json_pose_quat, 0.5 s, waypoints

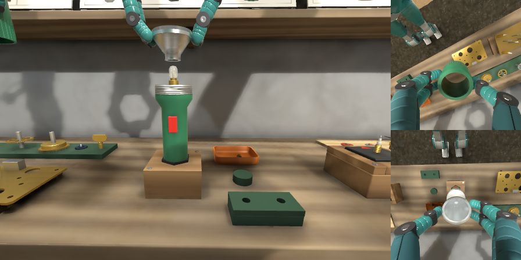R 446 30 225, 0 1 -100, -1 100 1, 48, tips 0 -32 145, 12 33 146, -12 32 146. L 402 239 248, 0 0 -100, 52 85 0, 51, tips 0 35 145, 12 -33 147, -12 -33 147. Base. Head 0 14. Camera 188 0 155, 97 0 -24, 0 -100 0
{"right": {"position": [0.446, 0.030, 0.225], "rotation": [0.001, -0.004, 1.000, 0.004], "gripper": 0.048, "thumb": [0.000, -0.032, 0.145], "index": [0.012, 0.033, 0.146], "middle": [-0.012, 0.032, 0.146]}, "left": {"position": [0.402, 0.239, 0.248], "rotation": [0.000, -0.272, -0.962, 0.000], "gripper": 0.051, "thumb": [0.000, 0.035, 0.145], "index": [0.012, -0.033, 0.147], "middle": [-0.012, -0.033, 0.147]}, "base": [0.000, 0.000, 0.000], "head": [-0.001, 0.243]}

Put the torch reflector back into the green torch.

{"right": {"position": [0.446, 0.028, 0.218], "rotation": [0.001, -0.004, 1.000, 0.005], "gripper": 0.033, "thumb": [0.000, -0.029, 0.145], "index": [0.012, 0.029, 0.146], "middle": [-0.012, 0.029, 0.146]}, "left": {"position": [0.401, 0.239, 0.248], "gripper": 0.036, "thumb": [0.000, 0.012, 0.140], "index": [0.012, -0.015, 0.142], "middle": [-0.012, -0.015, 0.142]}}
